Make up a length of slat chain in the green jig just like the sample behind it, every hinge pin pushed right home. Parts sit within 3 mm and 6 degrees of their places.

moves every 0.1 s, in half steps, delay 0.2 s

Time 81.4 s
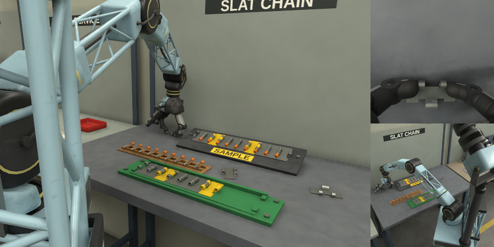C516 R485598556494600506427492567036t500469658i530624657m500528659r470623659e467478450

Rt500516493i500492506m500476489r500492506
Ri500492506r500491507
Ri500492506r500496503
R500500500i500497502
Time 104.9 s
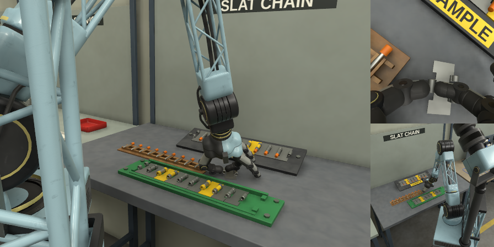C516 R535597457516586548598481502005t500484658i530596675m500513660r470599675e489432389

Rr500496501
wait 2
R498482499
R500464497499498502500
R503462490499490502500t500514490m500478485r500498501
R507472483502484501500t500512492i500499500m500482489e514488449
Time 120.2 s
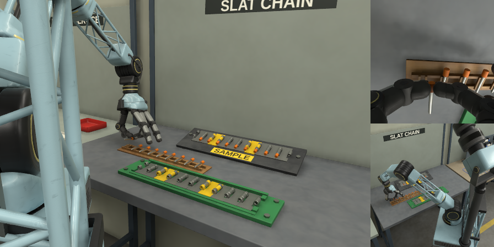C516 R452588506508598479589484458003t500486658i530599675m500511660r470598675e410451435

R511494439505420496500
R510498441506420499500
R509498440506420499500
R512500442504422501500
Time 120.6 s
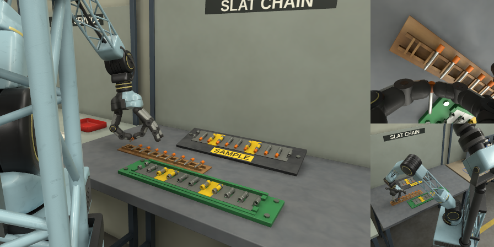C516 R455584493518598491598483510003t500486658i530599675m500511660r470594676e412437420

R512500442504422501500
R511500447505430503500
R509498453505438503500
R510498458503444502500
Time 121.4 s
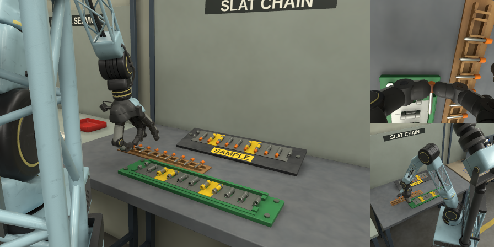C516 R459584471512598515543481588003t500486658i530599675m500511660r470594676e433421398

R509498467499456504500e539492473
R509500470500456503500e537492475
R508500471500456503500e536494477
R508500469499454504500e534496480
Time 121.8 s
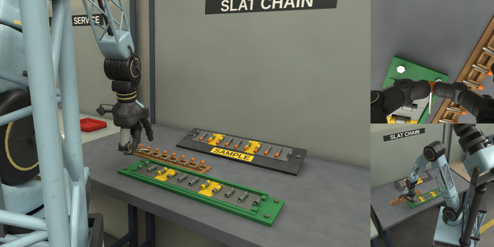C516 R460584464504598519512481597003t500486658i530599675m500511660r470594676e440418392

R509500467499454504500e530496482
R509500467499454504500e525498486
R507502466499452504500e528500485
R508502464499448504500
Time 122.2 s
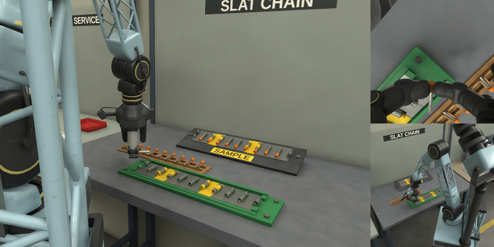C516 R462584458495598519480480596003t500486658i530599675m500511660r470594676e447417387

R511502461498444503500
R513504450497436505500
R515512437497428505500
R516524433498442503500
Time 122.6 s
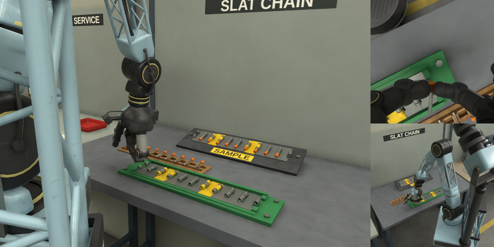C516 R463584450486598515446480582003t500486658i530599675m500511660r470594676e454417384

R513534440498464503500
R507536463497484500500
R505532486
R500520497
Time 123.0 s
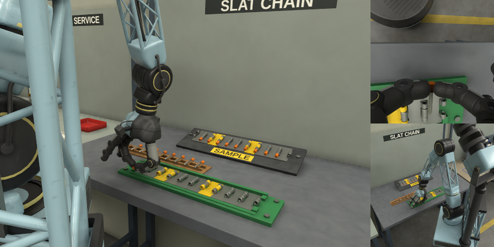C516 R466589437479598506418479554003t500486658i530599675m500511660r470594676e462419382

R500508500500500500500
hold
hold
R499502504
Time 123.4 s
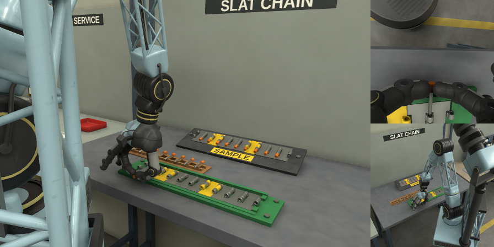C516 R467593435479598505417479552003t500486658i530599675m500511660r470594676e466421385

R501504506503500500500
R504504508
R504500508501500498500
R503500507
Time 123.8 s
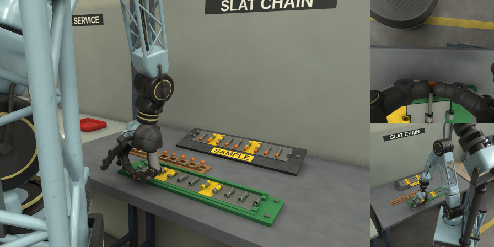C516 R467594436479598506417479552003t500486658i530599675m500511660r470594676e466421386

hold
hold
hold
R502498504
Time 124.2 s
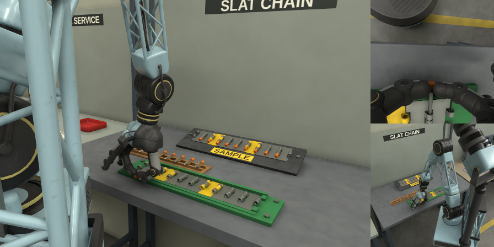C516 R467594437480598506417479552003t500486658i530599675m500511660r470594676e467421386

R506498509
R510500514
R512500518
R515500520
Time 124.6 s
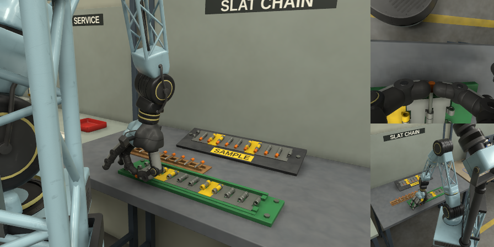C516 R468594438480598506417479552003t500486658i530599675m500511660r470594676e467421387

R515500523
R513500519
R508498513
R505498506t500516489m500478486
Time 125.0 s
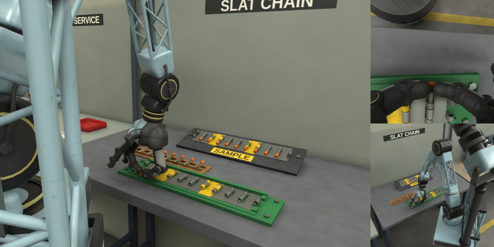C516 R471594442480598506417479552003t500486658i530599675m500511660r470594676e468423389

hold
hold
hold
Rt500512492m500483490
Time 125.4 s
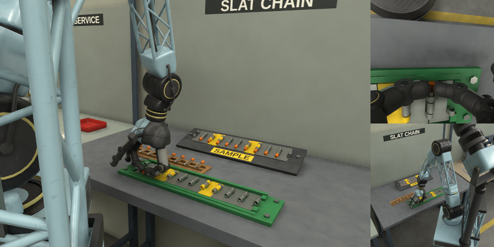C516 R472594444480598506417479552002t500486658i530599675m500512660r470594676e468423390

Rt500504498m500494497
Rt500499500m500500501
Rm500501500
Rt500499500
Rt500498500m500502500
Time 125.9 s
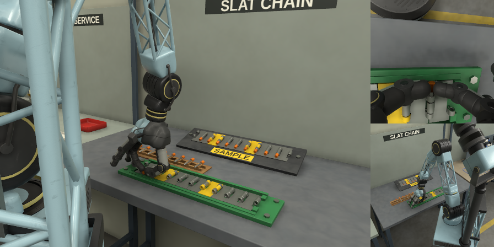C516 R472594444480598506417479552003t500485658i530599675m500512660r470594676e468423390

Rt500496500i500505497m500504500r500506498
Ri500514491m500504500r500518491
Ri500515490r500520489
Ri500516489r500518488
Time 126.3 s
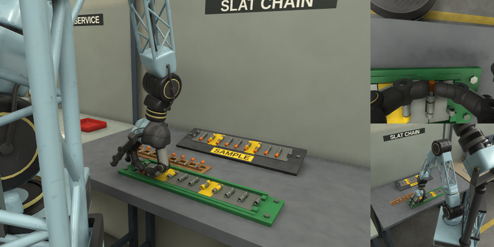C516 R472594444480598506417479552006t500484658i530599675m500513661r470595676e468423390

Ri500514490r500514489
Ri500511492r500511492
R498500499i500507494
R490500490r500504497
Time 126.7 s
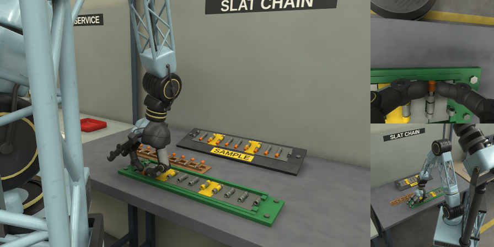C516 R472594444480598506417479552012t500481658i530618663m500516660r470617663e468423390

R482500480
R477500481i500504497
R474500491
R478500504i500503497
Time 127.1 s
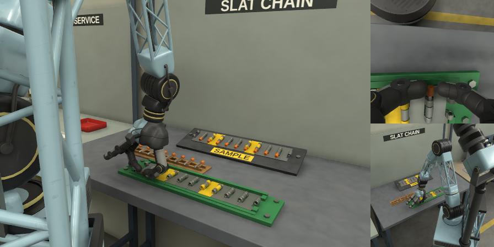C516 R470594442480598506417479552012t500481658i530621660m500516660r470624657e468423389

R484498513
R494498515
R503500517
R508500516
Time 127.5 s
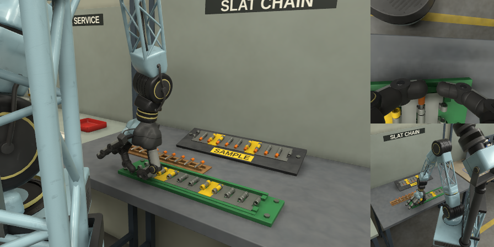C516 R466594442480598506417480552012t500481658i530625657m500516660r470625657e466422389

R508500513
hold
hold
R500496497t500499500m500501500
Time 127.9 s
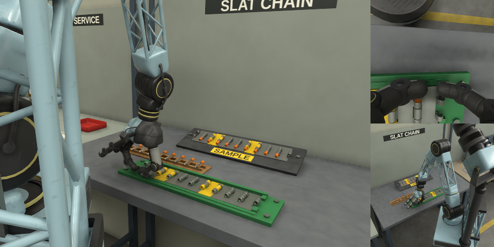C516 R466594445480598506417479552012t500481658i530625657m500516660r470625657e466423391

R496492495
R497478498
R497464508500502500500
R496460534500520500500
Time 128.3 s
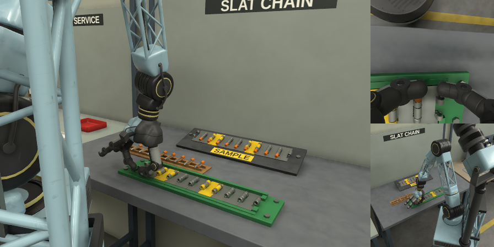C516 R466593444480598506417479552013t500481658i530625657m500517661r470625657e465422390

R493466554501542498500
R493480559502560497500
R492490549503570495500
R493494537503568495500
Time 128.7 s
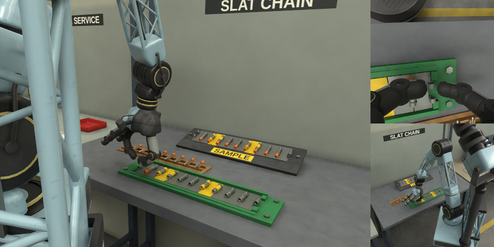C516 R465586451481598510426480564014t500480658i530625657m500517661r470625657e459419386

R495496531502558497500
R496498527502550497500
R496500527501548496500
R494500525501548496500
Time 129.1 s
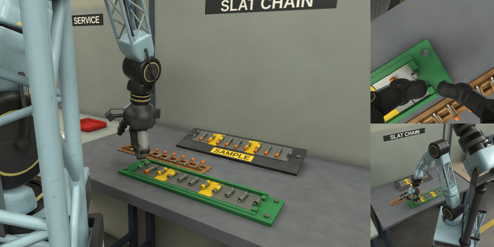C516 R464584460491598518463480591014t500480658i530625657m500517661r470625657e451418389

R494498525501548496500e463502518
R497498525500548497500e468504517
R497500525498548496500e465506522
R494502525498548496500e461510524
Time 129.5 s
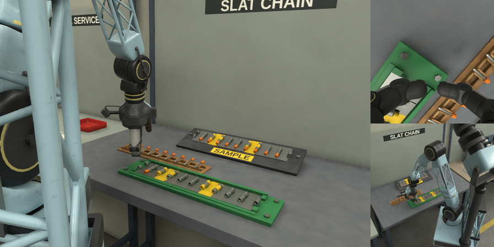C516 R463584465500598520497480598014t500480658i530625657m500517661r470625657e442419392

R493500527498548496500e461510524
R496500527498548496500e463512525
R496500529498550496500e463512528
R495500528498552496500e457516533
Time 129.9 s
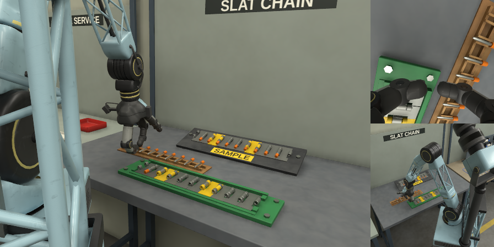C516 R463584471509598516531482593014t500480658i530625657m500517661r470625657e435421397

R495500531498556496500
R495500538497568498500
R495500545495580497500
R495500548495584497500
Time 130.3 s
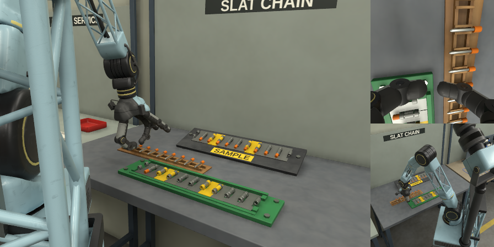C516 R462584477516598510564482575014t500480658i530625657m500517661r470625657e426424404

R495502548494584498500
R495502548494584501500
R497502549494582501500
R496502551494582501500
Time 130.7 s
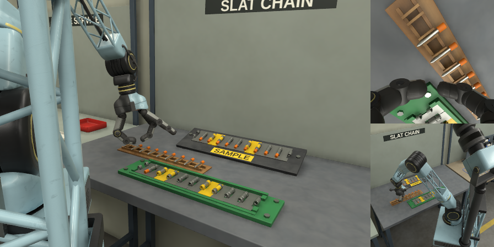C516 R461584486519598495595483526014t500480658i530625657m500517661r470625657e413433416

R496506554494578501500
R498514562496564502500
R498522562498544503500
R498526540500520503500
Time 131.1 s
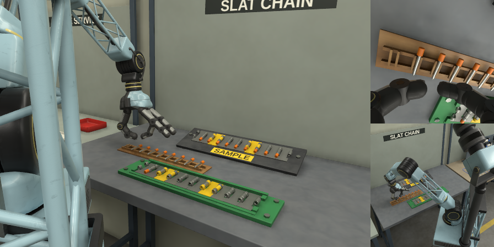C516 R460585497511598481593483468014t500480658i530625657m500517661r470625657e408446430

R497524518
R499512504
R500504500500500500500
hold
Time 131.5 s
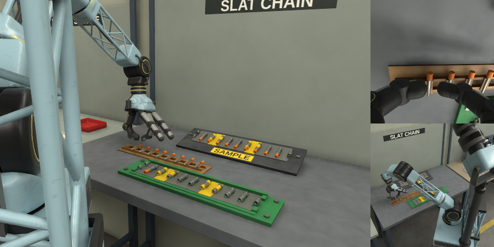C516 R459590506506597478585484450014t500480658i530625657m500517661r470625657e409455438

hold
R501514498
R504526498
R504530498
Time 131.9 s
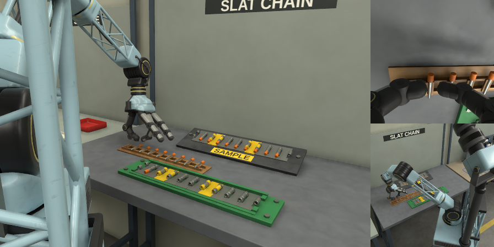C516 R459590506506597478585484450014t500480658i530625657m500517661r470625657e409456438

R503524500
R501514498
hold
hold
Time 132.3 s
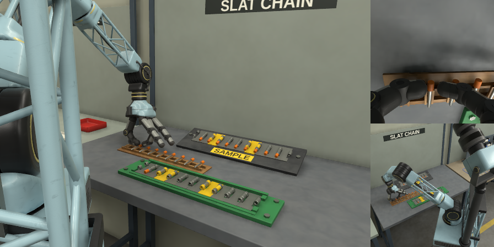C516 R459596505506597478585484450014t500480658i530625657m500517661r470625657e410458441

hold
hold
Rt500503500m500497500
Rt500505500m500494500
